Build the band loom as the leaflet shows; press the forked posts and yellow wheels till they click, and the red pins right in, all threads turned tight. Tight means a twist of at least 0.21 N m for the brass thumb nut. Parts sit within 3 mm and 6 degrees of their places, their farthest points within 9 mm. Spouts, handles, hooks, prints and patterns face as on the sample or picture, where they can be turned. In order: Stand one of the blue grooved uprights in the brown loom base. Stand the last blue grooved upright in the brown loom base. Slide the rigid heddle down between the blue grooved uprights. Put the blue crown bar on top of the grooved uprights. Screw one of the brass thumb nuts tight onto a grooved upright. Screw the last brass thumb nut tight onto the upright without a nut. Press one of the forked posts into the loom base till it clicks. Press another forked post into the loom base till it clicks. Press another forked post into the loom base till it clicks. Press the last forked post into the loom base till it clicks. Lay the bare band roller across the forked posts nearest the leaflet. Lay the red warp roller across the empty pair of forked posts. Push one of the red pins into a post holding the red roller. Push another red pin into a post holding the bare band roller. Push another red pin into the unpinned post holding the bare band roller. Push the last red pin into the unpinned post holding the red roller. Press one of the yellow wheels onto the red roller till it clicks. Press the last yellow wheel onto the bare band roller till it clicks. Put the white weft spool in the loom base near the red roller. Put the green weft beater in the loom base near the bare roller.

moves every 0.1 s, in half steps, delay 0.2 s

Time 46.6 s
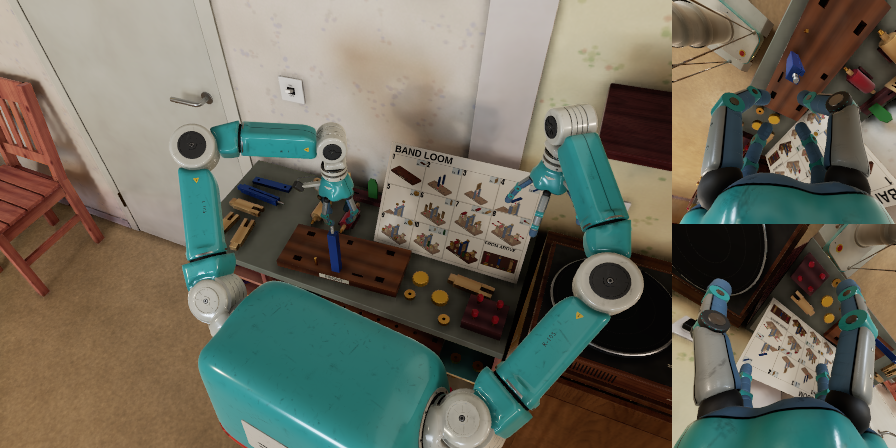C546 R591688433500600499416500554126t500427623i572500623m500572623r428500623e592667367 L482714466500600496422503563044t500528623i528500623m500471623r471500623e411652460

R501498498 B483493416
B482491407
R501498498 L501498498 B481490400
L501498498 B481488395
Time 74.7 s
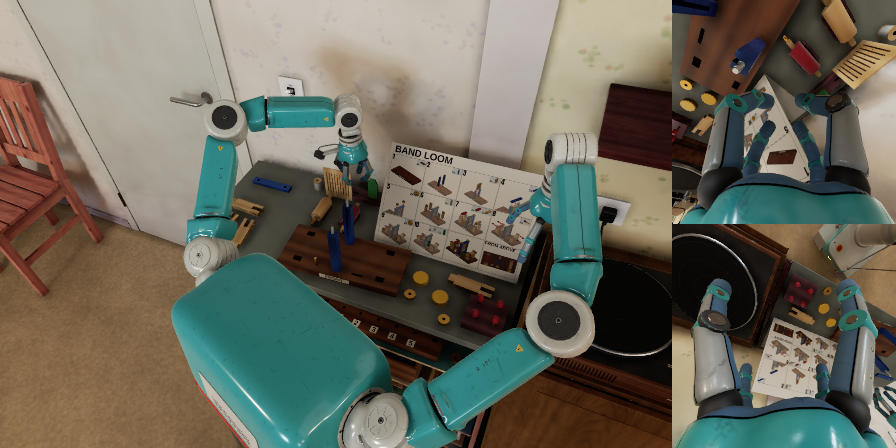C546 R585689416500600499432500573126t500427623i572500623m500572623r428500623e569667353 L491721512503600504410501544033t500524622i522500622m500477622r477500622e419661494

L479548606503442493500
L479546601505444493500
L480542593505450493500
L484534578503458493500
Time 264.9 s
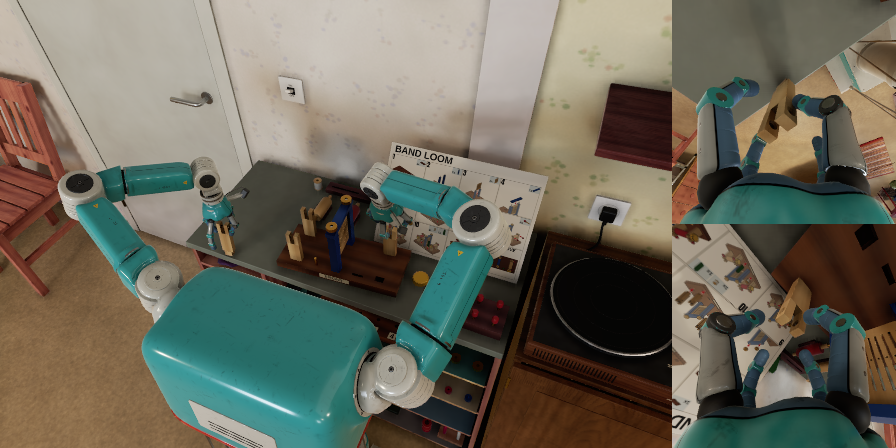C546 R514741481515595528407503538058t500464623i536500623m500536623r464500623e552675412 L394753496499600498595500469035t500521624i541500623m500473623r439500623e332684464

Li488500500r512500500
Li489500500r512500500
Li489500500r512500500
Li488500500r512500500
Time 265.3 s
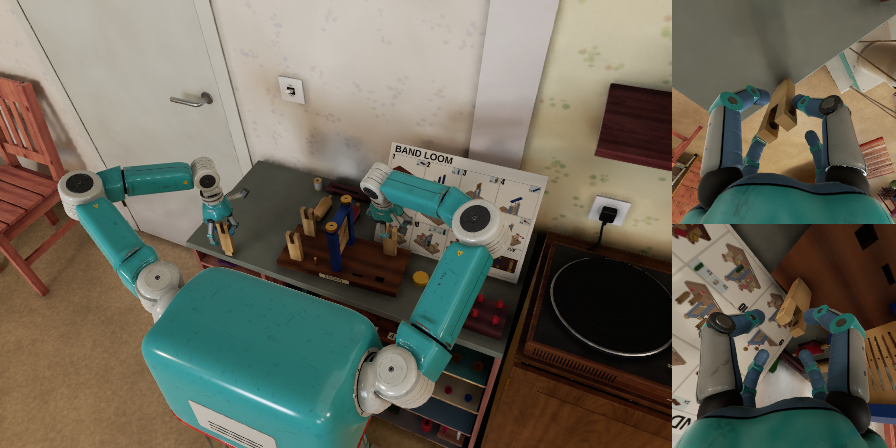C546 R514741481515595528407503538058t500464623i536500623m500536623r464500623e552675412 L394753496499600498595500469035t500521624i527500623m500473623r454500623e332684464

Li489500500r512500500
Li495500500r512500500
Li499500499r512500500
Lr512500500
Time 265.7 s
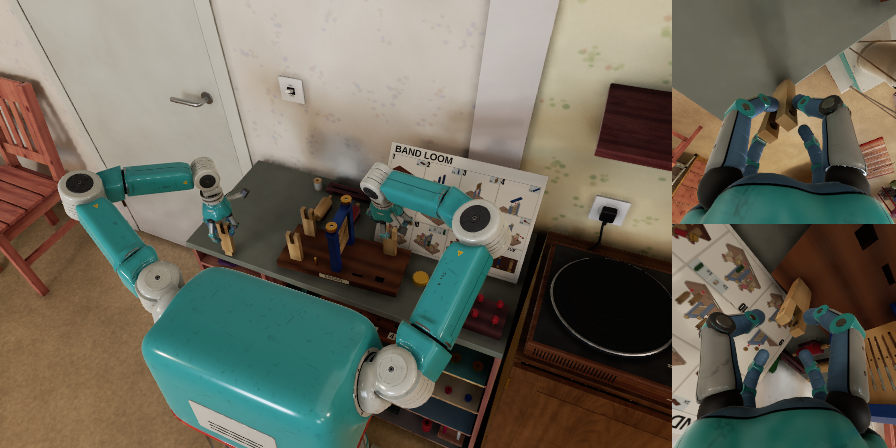C546 R514741481515595528407503538058t500464623i536500623m500536623r464500623e552675412 L394753496499600498595500469035t500521624i515500624m500473623r468500623e332684464

Lr512500500
Lt500498499i499500500
Lt500483492i479500488m500522491r519500489
Lt500471482i464500470m500538475r532500473
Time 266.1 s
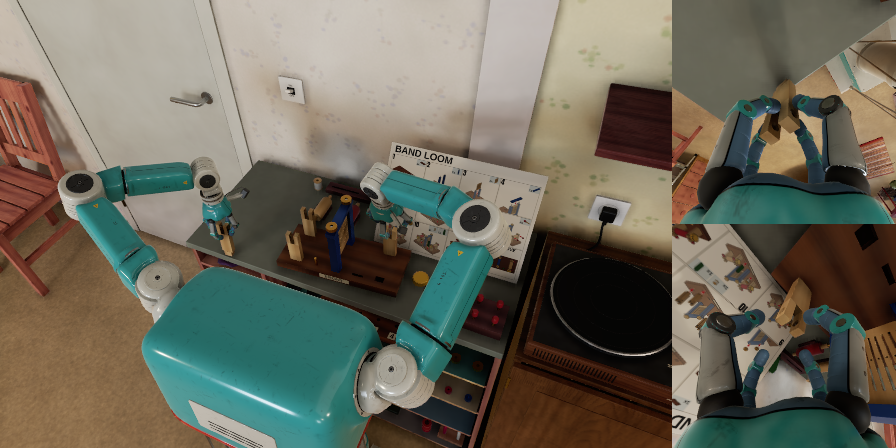C546 R514741481515595528407503538058t500464623i536500623m500536623r464500623e552675412 L394753496499600498595500469035t500521624i514500623m500473623r481500624e332684464

Lt500472481i466500471m500538474r528500474
Lt500470480i475500477m500536475r521500482
Lt500471481i476500480m500535478r519500485
hold
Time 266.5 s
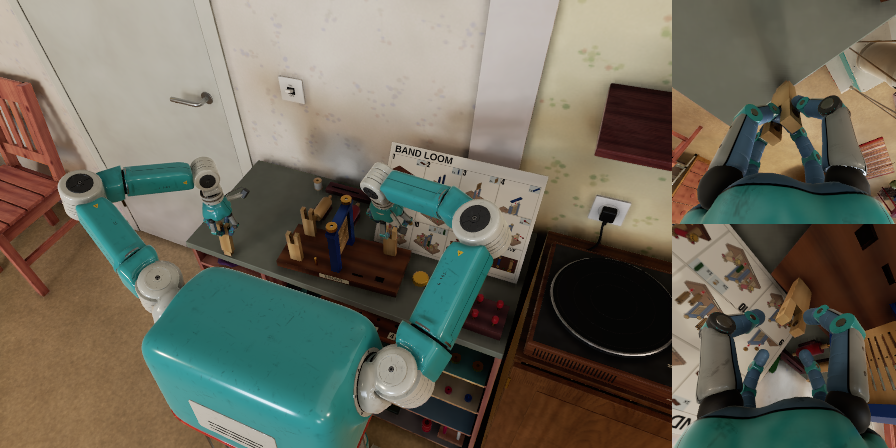C546 R514741481515595528407503538058t500464623i536500623m500536623r464500623e552675412 L394753496499600498595500469029t500520623i502500617m500477621r495500616e332684464

hold
R499482497 L500486500
R499468497 L500476500
R501462498 L499468497
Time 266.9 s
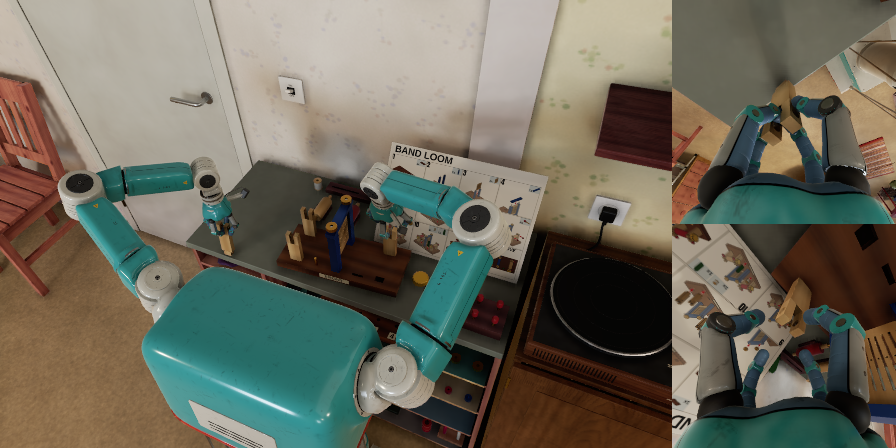C546 R514741481515595528407503538058t500464623i536500623m500536623r464500623e552675412 L394753496499600498595500469029t500520623i502500617m500477622r495500616e332684464

R501466498 L499466497
R498476499 L498468499
L500472500
L499484497
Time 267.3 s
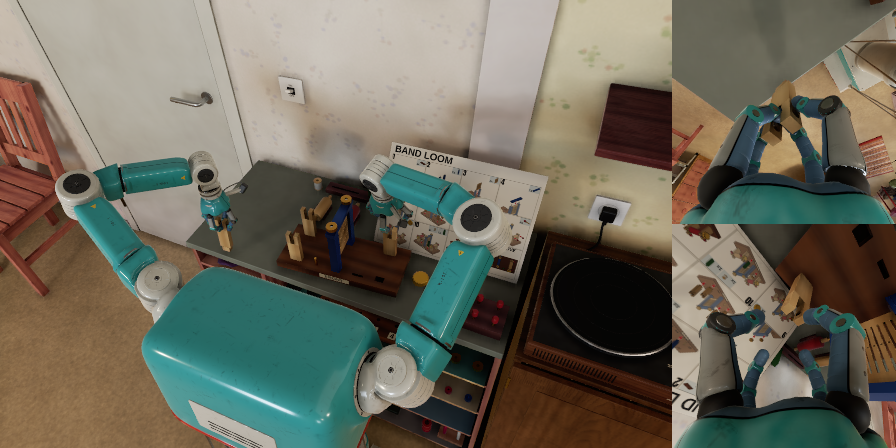C546 R514734481515595528407503538058t500464623i536500623m500536623r464500623e552673410 L394747496499600498595500469029t500520623i502500617m500477622r494500616e331683463

R501498498
hold
hold
L500496500 B500500495
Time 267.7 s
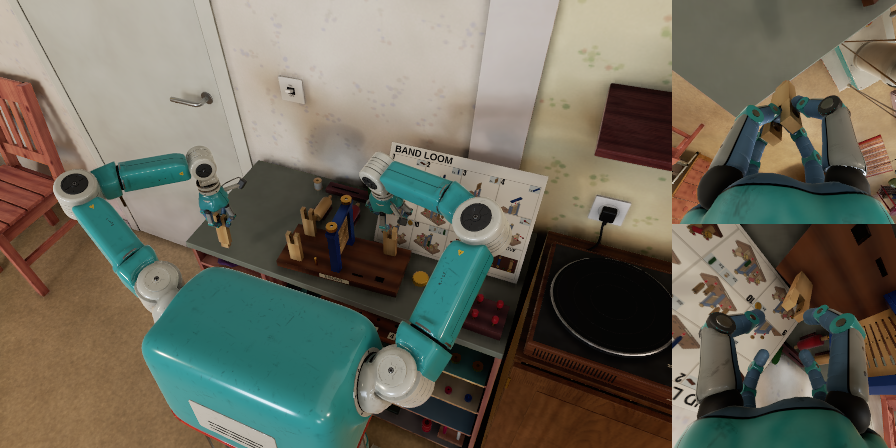C546 R514733481515595528407503538058t500464623i536500623m500536623r464500623e552672410 L394744496499600498595500469029t500520623i502500617m500477622r494500616e331682463

B499500482
B499500463
R501496496 L501496496 B499499449
R503498499 B498497445
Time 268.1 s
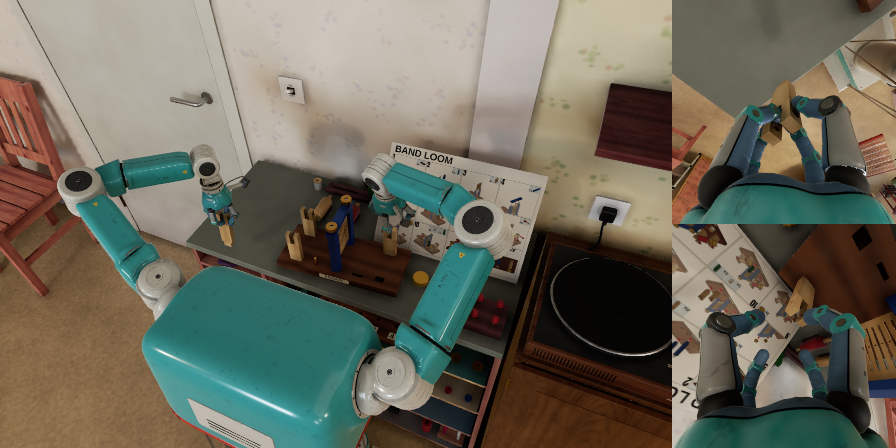C546 R517733479516595528409504541058t500464623i536500623m500536623r464500623e552672408 L397744498499600498594500466029t500520623i502500617m500477622r494500616e333682465

R503500499 B498496448
B499494461
R500498500 B500492479
R497498501
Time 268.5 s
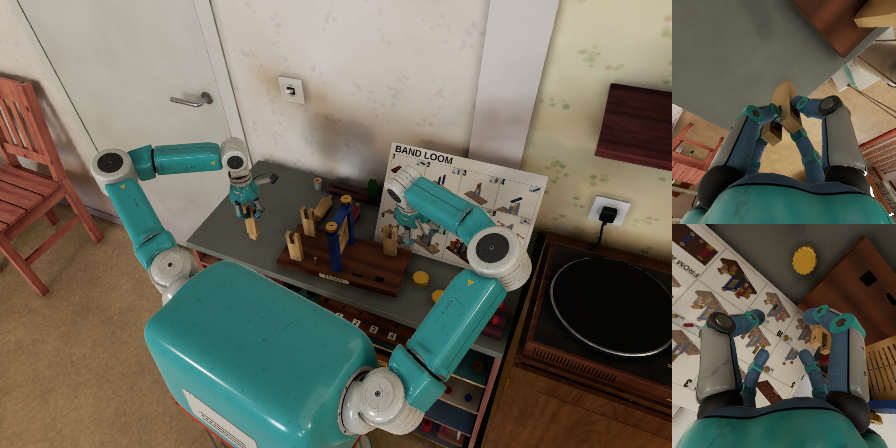C546 R532733466520595525416503554058t500464623i536500623m500536623r464500623e555672391 L416744503499600499588500452029t500520623i502500617m500477622r494500616e347682481

R494496500 L494496498
L495496496
hold
hold
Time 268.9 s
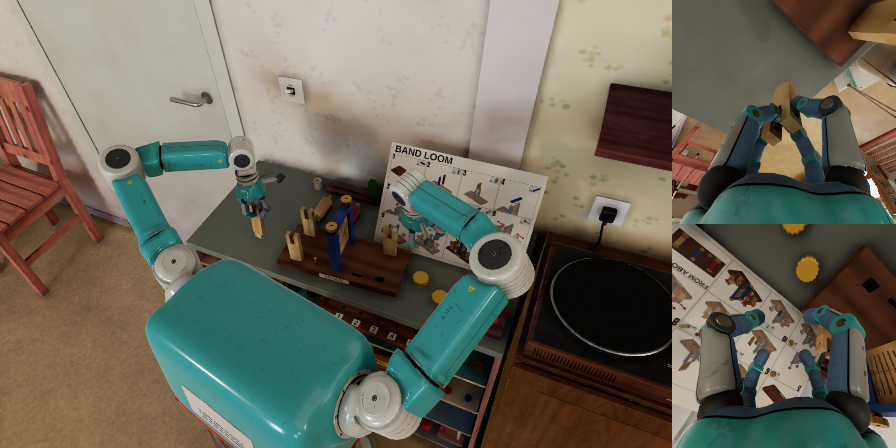C546 R533733464520595525417503556058t500464623i536500623m500536623r464500623e556672387 L418744504499600499587500450029t500520623i502500617m500477622r494500616e350682484

hold
R517480485 L507494473 B500500500
R536462474 L518490445501498498500
R554448461 L531484416503496499500
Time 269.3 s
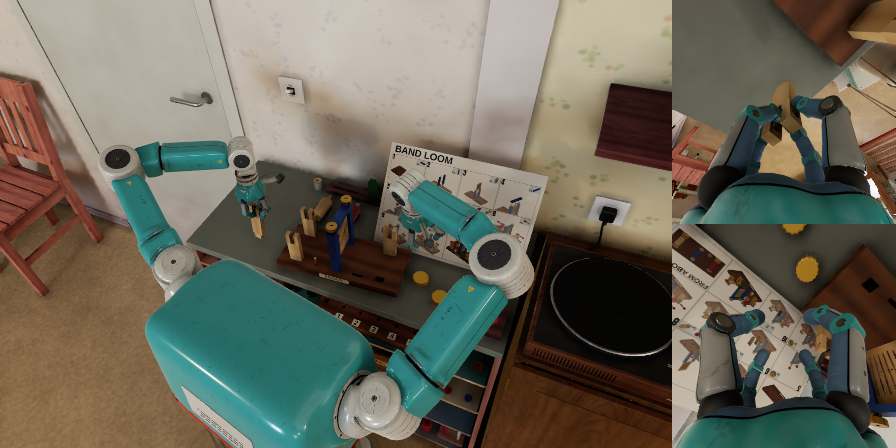C546 R533733464520595524417504556058t500464623i536500623m500536623r464500623e555673387 L418744503499600498587500450029t500520623i502500617m500477622r494500616e350682484

R559444459 L541484402503494499500
R556448462 L551486393501494498500
R545458468 L559484390501494498500e572472524
R524474482 L566486393503494499500e597464526
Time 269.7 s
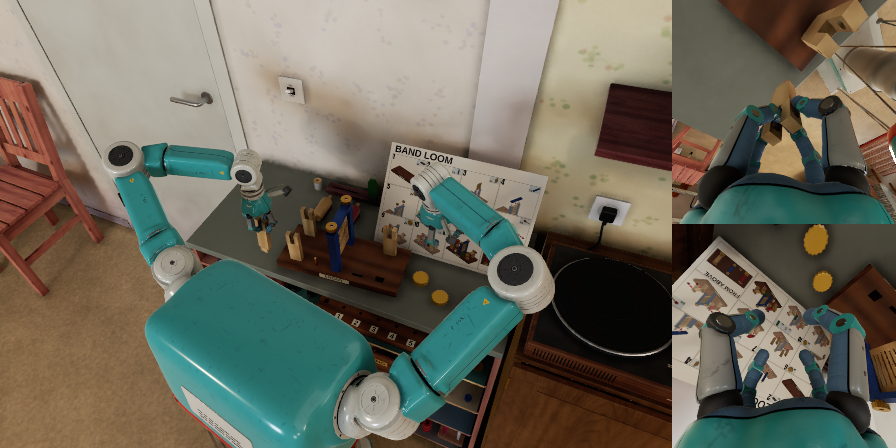C546 R545722456520595525417503556058t500464623i536500623m500536623r464500623e561670377 L426742485500600500588500453029t500520623i502500617m500477622r494500616e354680485

L574488400503494497500e616464523
L582490408501494496500e628466514
L589492413501492498500t500470480i477500478e641470502
L598494421501492498500e644476489
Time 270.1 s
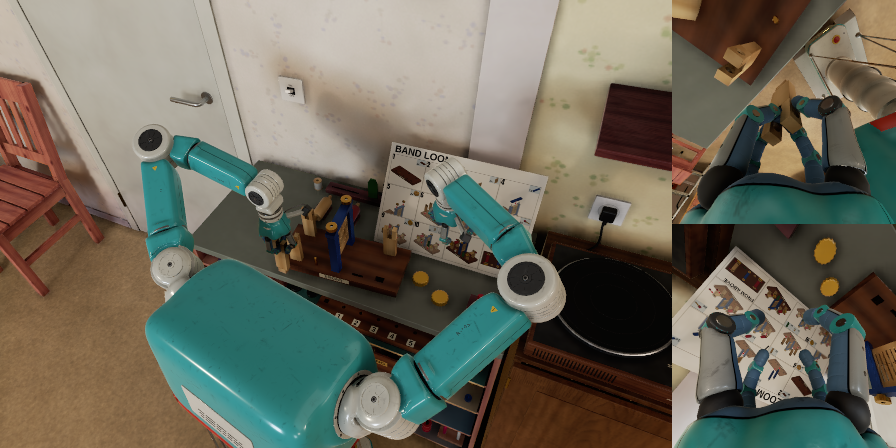C546 R550718453520595524417503556058t500464623i536500623m500536623r464500623e563668371 L443739462502600502590499456029t500520623i502500617m500477622r494500616e374673491

L607496433501494496500e639482476
L612500450501494496500t500469479i475500476m500537476r522500482
L617502467503494497500t500466475i472500471m500540471r525500477
L618508491501494496500t500464471i470500465m500543465r528500472
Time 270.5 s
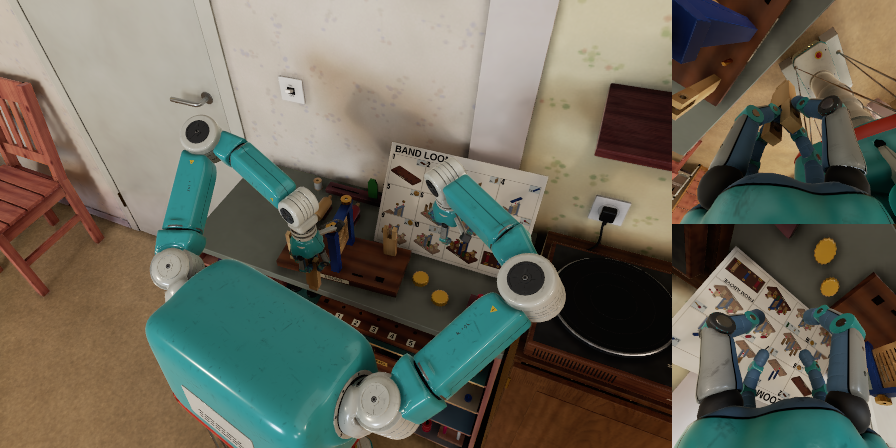C546 R550718453520595524417503556058t500464623i536500623m500536623r464500623e563668372 L465739447503600503592498461029t500520623i502500617m500477622r494500616e405667489

L615510514501494496500t500463469i469500463m500544462r529500470
L604512537501496496500
L589514553502496494500
L567512555
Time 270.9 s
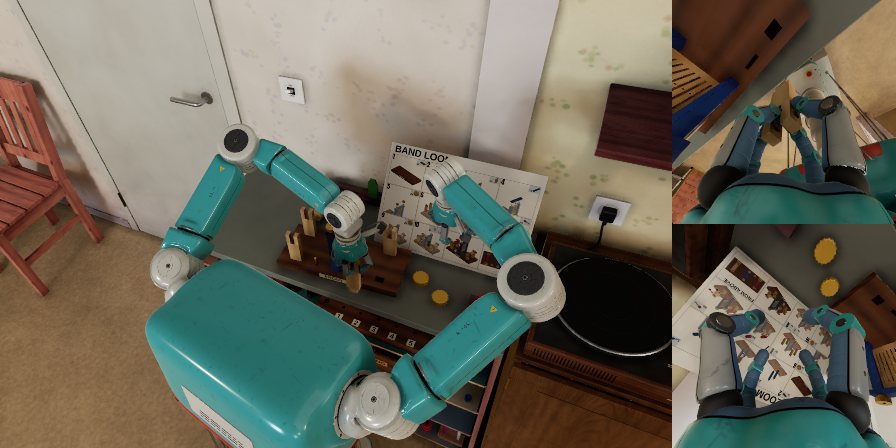C546 R550718453520595524417503556058t500464623i536500623m500536623r464500623e563668372 L491741447504600505594497465029t500519623i501500617m500477622r495500616e427671482

L545508548503498497500
L524504527t500465472i470500467m500542466r527500473e510506496
L506500507501498498500t500469479i475500476m500537475r522500481
Lt500471481i477500479m500534478r520500484
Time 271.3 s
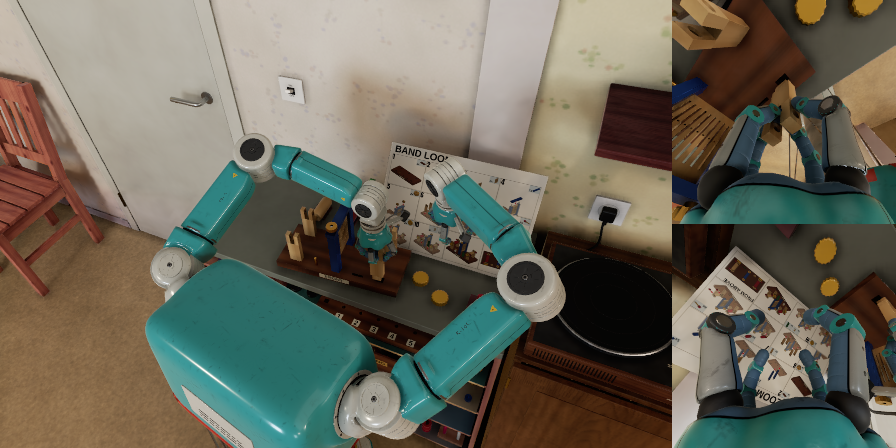C546 R550718453520595524417503556058t500464623i536500623m500536623r464500623e563668372 L504744458506600506594496467029t500519623i501500617m500477622r495500616e435677480

L498496499
hold
hold
L498502499
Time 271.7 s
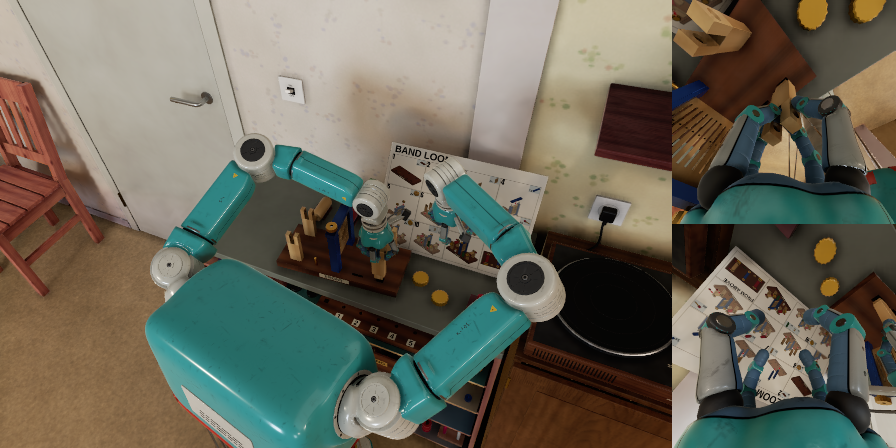C546 R550718453520595524417503556058t500464623i536500623m500536623r464500623e563668371 L505744458507600506595496468029t500520623i501500617m500477622r494500616e435677480

L498506499497500501500
L500510500
L500510500
L498510499
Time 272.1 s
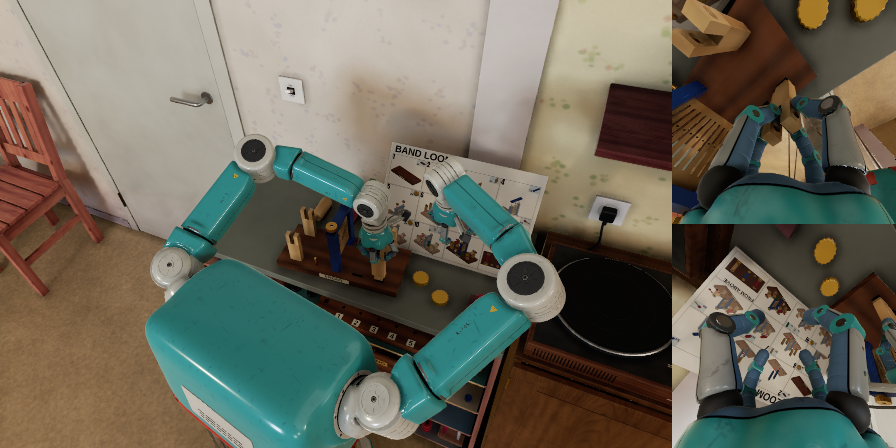C546 R550718453520595524417503556058t500464623i536500623m500536623r464500623e563668372 L504745459506600505595496468029t500520623i501500617m500477622r494500616e435678480

L498510499
L499514497
L499518497
L499520497
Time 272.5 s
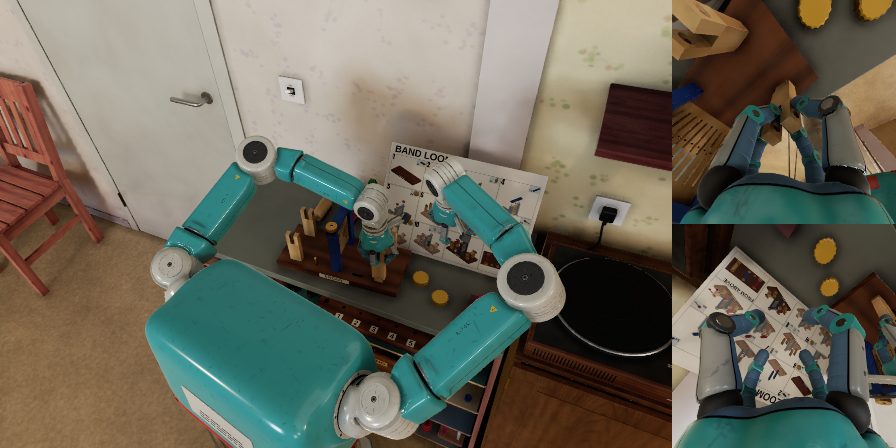C546 R550718453520595524417503556058t500464623i536500623m500536623r464500623e563668372 L504748459506600505595496468029t500520623i501500617m500477622r494500616e435679481

L499520497
L498520499t500469478i475500476m500536476r522500481
L498526499499500502500t500466475i472500471m500540472r525500477
Lt500465472i470500465m500543464r528500472
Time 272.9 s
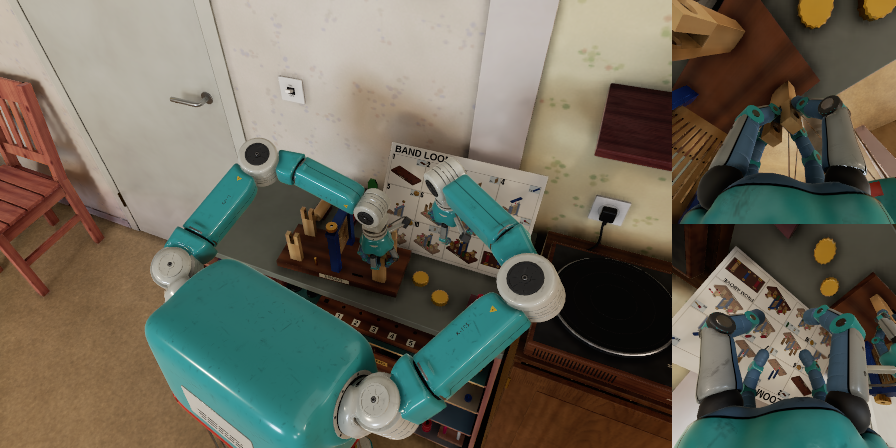C546 R550718453520595525417503556058t500464623i536500623m500536623r464500623e563668372 L505751458507600505595495468029t500520623i501500617m500477621r494500616e436681481

Lt500464471i469500463m500545461r529500470
L498510499
L498500499
L498500499
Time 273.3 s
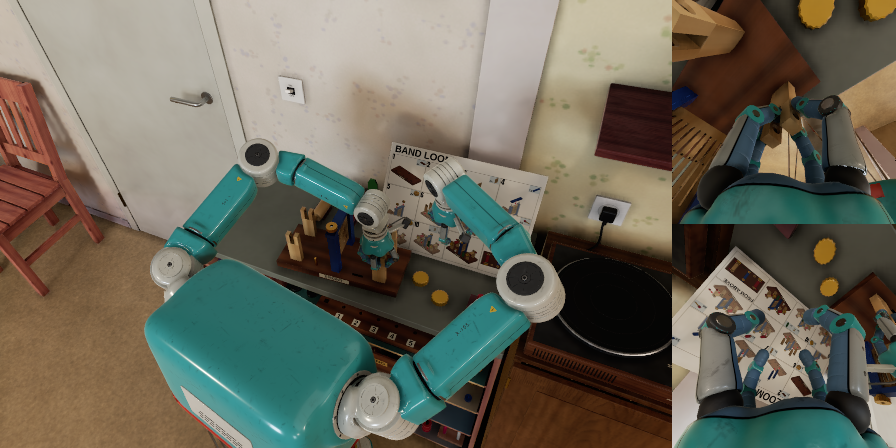C546 R550718453520595524417503556058t500464623i536500623m500536623r464500623e563668372 L505752459507600505595495468029t500519622i501500617m500477621r495500616e436682481

hold
hold
hold
L499494497
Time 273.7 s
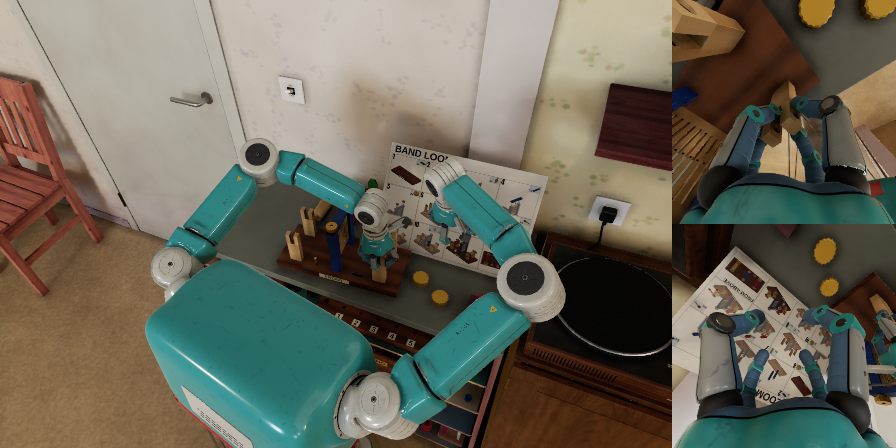C546 R550718453520595524417503556058t500464623i536500623m500536623r464500623e563668372 L505752459506600505595496468029t500519622i501500617m500477621r494500616e436681481

L499490497
Lt500465474i470500467m500543465r527500473
Lt500465473i470500466m500543463r528500472
Lt500464471i469500463m500544461r529500470
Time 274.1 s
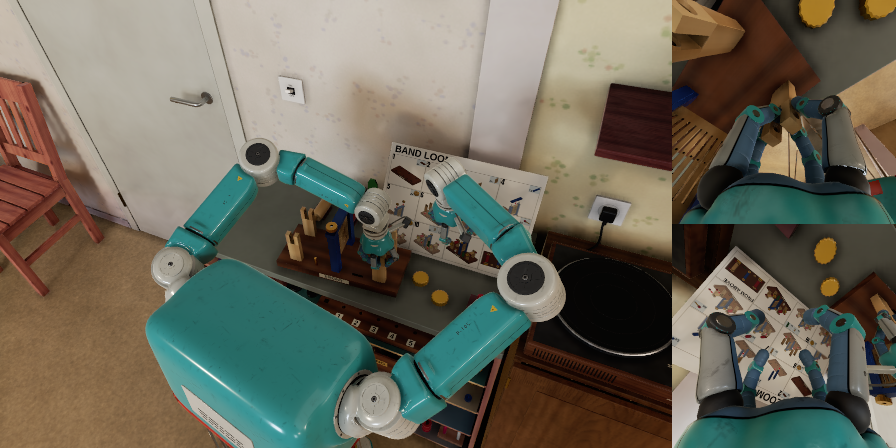C546 R550718454520595524417503556058t500464623i536500623m500536623r464500623e563668372 L505751459506600505595496468029t500519622i501500617m500477621r494500616e436681481

hold
Lt500470480i474500474m500538473r524500479
L499494497t500489495i490500493m500515494r509500494
L499498497t500501500i501500500m500500501r499500500
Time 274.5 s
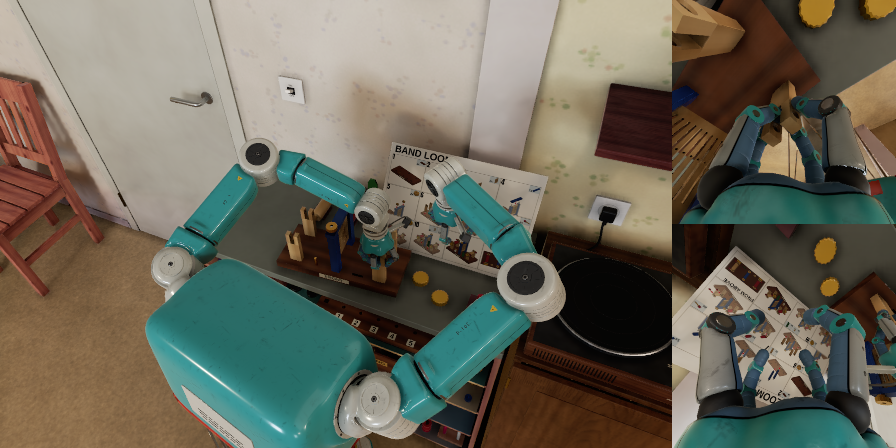C546 R550718453520595524417503556058t500464623i536500623m500536623r464500623e563668371 L505751459506600505595496468029t500519623i501500617m500477621r494500616e436681481

L499500497t500502500i502500500m500498500r498500500
Lt500503500i503500500m500497500r498500500
Lt500503500i503500500m500497500r497500500
Lt500512500i525500504m500487500r482500504
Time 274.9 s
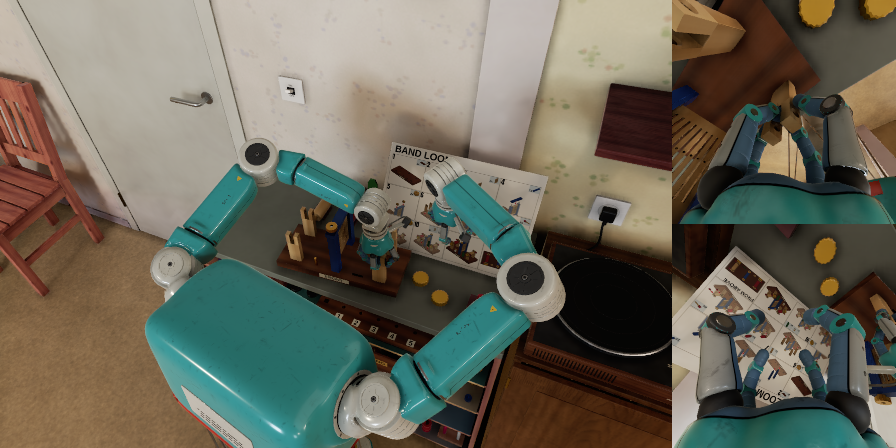C546 R550718453520595524417503556058t500464623i536500623m500536623r464500623e563668371 L505751459506600505595496468034t500522623i503500618m500475622r492500617e436681481

Lt500512499i536500504m500485500r476500505
Lt500509500i539500503m500490501r478500505
L498498499i521500502m500497501r486500503
L498496499t500502500i506500501r491500501
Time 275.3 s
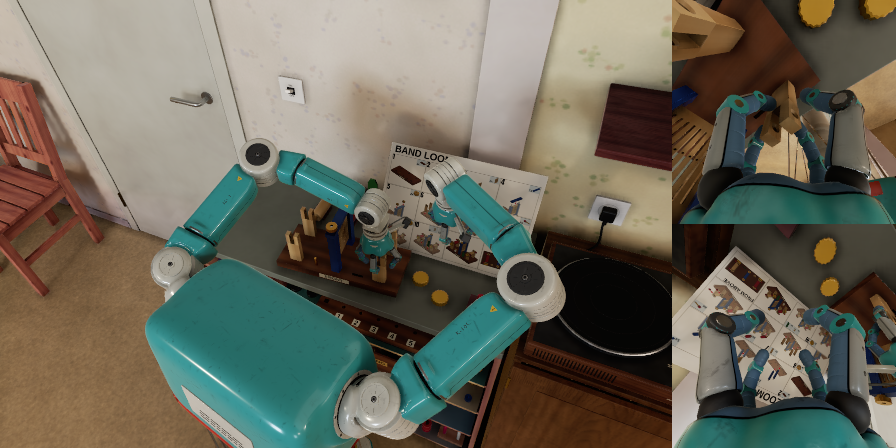C546 R550718453520595524417503556058t500464623i536500623m500536623r464500623e563668372 L505752459506600505595496468057t500533623i527500622m500463623r476500621e436681481

L498486499t500508500i503500501m500496500r489500501
L498470499t500507500
L497452501
L496436505500498500500i501500500
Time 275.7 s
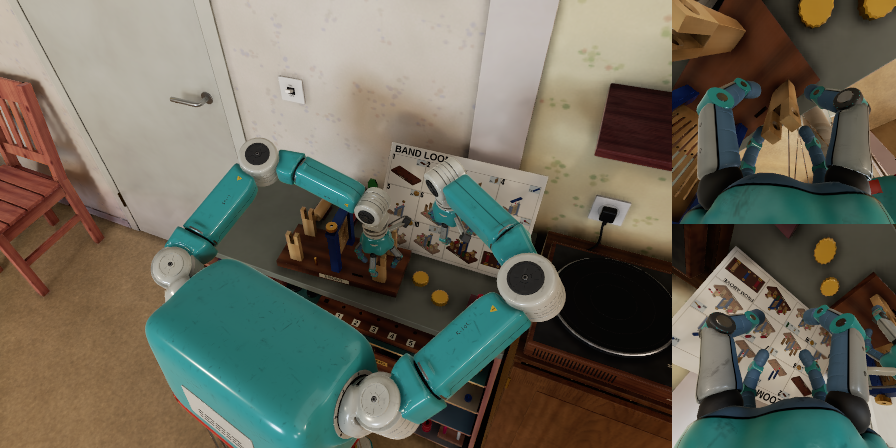C546 R550718453520595524417503556058t500464623i536500623m500536623r464500623e563668372 L505750459506600505595496468065t500539623i541500623m500461623r462500623e436681481

L493422517500494500500
L488410530497490501500
L480404546497486501500
L472402560499484502500e458460503
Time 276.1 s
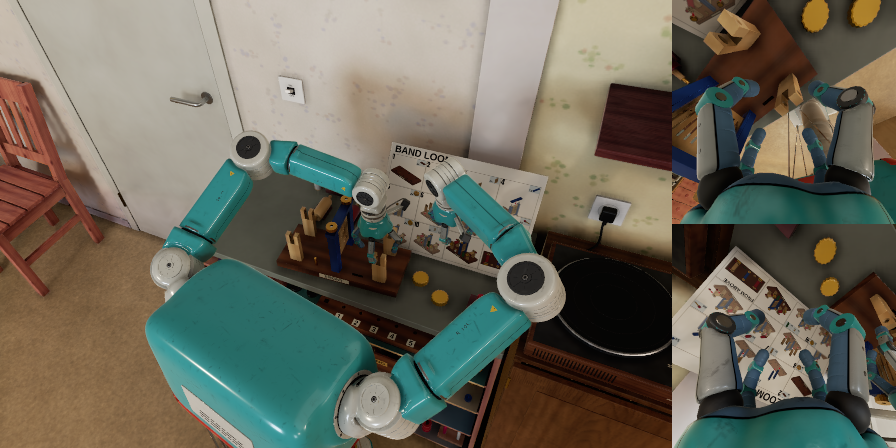C546 R550718453520595524417503556058t500464623i536500623m500536623r464500623e563668372 L504736461506600505596496471071t500542623i542500623m500458623r458500623e433675481

L460412574499482502500e449466508
L451426584497482501500e445478515
L441450593497482501500
L437470598499480502500
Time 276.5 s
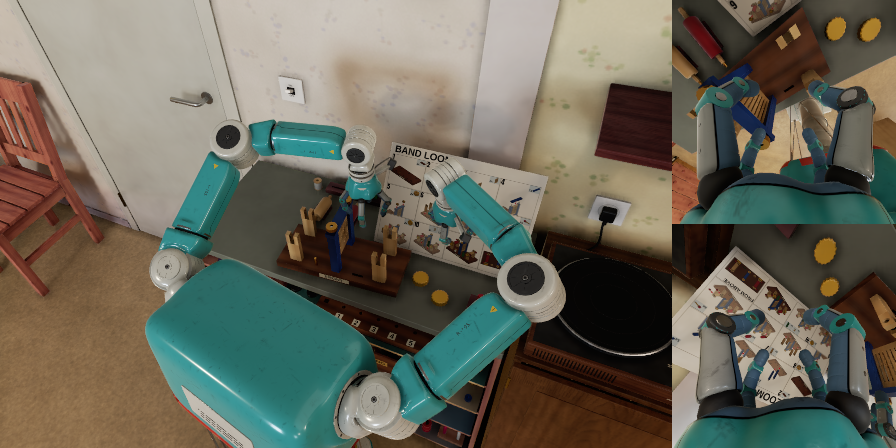C546 R550718453520595524417503556058t500464623i536500623m500536623r464500623e563668372 L496716476504600504599496483071t500542623i542500623m500458623r458500623e424667482

L435496599499480502500
L435516599499482502500
L436538595497482501500
L442556591498480499500
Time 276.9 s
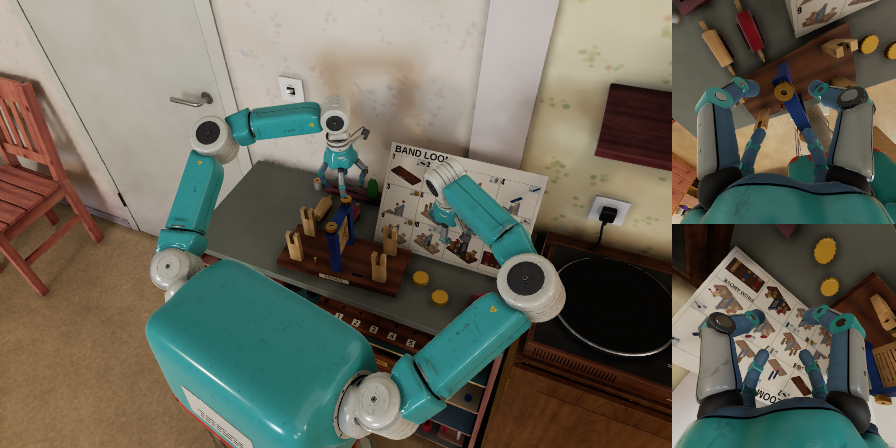C546 R550718453520595524417503556058t500464623i536500623m500536623r464500623e563669372 L482712497503600502600497498071t500542623i542500623m500458623r458500623e411667487

L450572583500480500500
L455584575499482502500e473536519
L463594567499482502500
L469600561499482502500
